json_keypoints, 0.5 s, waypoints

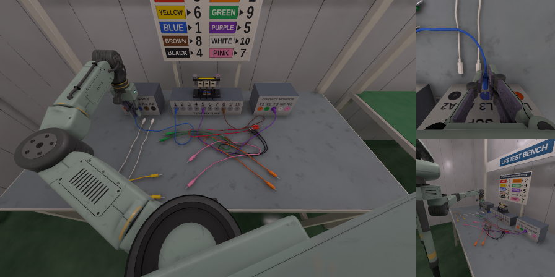R 836 154 60, 0 0 -100, 31 95 0, 11. Base. Head -18 52. Camera 227 -23 525, 59 -19 -79, -31 -95 0
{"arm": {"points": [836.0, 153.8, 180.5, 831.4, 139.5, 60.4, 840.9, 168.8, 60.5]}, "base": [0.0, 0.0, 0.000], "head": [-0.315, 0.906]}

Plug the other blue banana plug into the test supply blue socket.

{"arm": {"points": [843.3, 152.7, 180.3, 841.8, 142.6, 60.3, 847.9, 161.7, 60.3]}, "base": [0.1, 0.0, 0.000]}
